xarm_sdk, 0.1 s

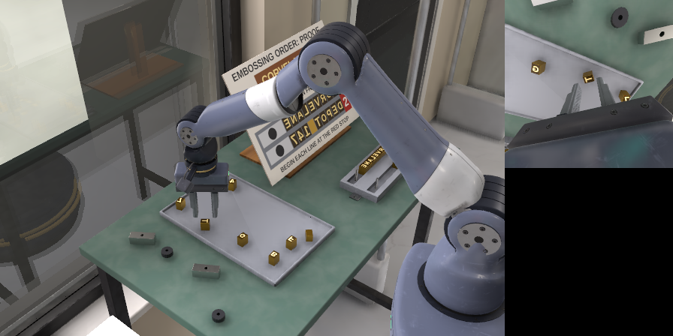R 608 -85 53, 1 0 -100, 96 28 0, 32. Base. Camera 212 780 874, 25 -76 -60, -95 -30 -2
arm.set_servo_cartesian([607.6, -84.6, 53.3, 179.7, 0.3, 106.0])
arm.set_gripper_position(250)
base.move(0.0, 0.0, 0.0)

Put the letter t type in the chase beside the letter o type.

arm.set_servo_cartesian([607.3, -83.8, 40.5, 179.8, 0.3, 106.0])
base.move(-0.1, 0.0, 0.0)
